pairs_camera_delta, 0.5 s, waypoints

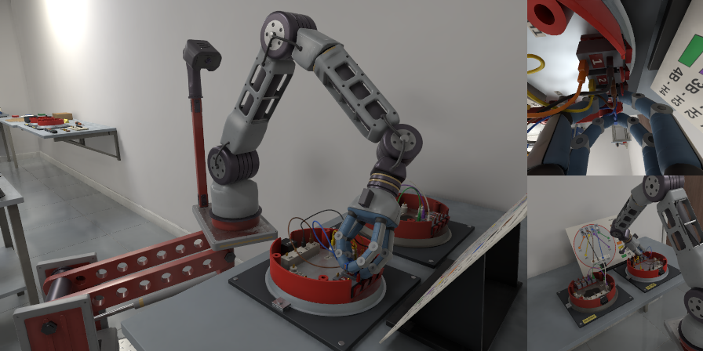R 168 166 642, -41 89 -22, 66 12 -74, 14, tips 17 -17 146, 18 13 147, -18 8 147, -18 -7 147. Base. Camera 414, -2 -96 -27

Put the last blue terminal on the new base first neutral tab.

position x=+2 y=-8 z=+0 rotation rx=+0.1 ry=+0.2 rz=+0.6 grip=+1 thumb thumb_x=+0 thumb_y=-2 thumb_z=+2 index index_x=+0 index_y=-1 index_z=+0 middle middle_x=+0 middle_y=-55 middle_z=-57 ring ring_x=+0 ring_y=+54 ring_z=-56 | base forward=+0 left=+0 turn_left=+0.0
